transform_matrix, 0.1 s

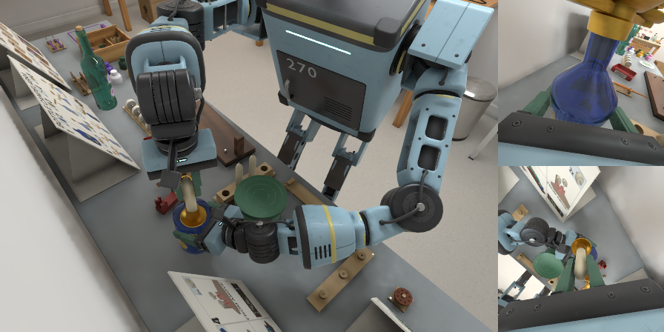R 602 5 300, -1 1 -100, 81 -59 -2, 22. L 561 -60 90, 13 -93 -35, -99 -14 1, 89. Base. Camera 831 309 776, -54 -40 -74, -61 79 2
right matrix: 0.589 0.808 -0.012 0.602 0.808 -0.589 0.012 0.005 0.003 -0.017 -1.000 0.300; gripper: 0.022
left matrix: 0.055 -0.990 0.129 0.561 -0.341 -0.140 -0.930 -0.060 0.938 0.007 -0.345 0.090; gripper: 0.089
base: 0.000 0.000 0.000

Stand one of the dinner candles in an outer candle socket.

right matrix: 0.589 0.808 -0.011 0.602 0.808 -0.589 0.013 0.005 0.004 -0.016 -1.000 0.300; gripper: 0.036
left matrix: 0.059 -0.990 0.128 0.561 -0.341 -0.141 -0.930 -0.060 0.938 0.011 -0.346 0.091; gripper: 0.079
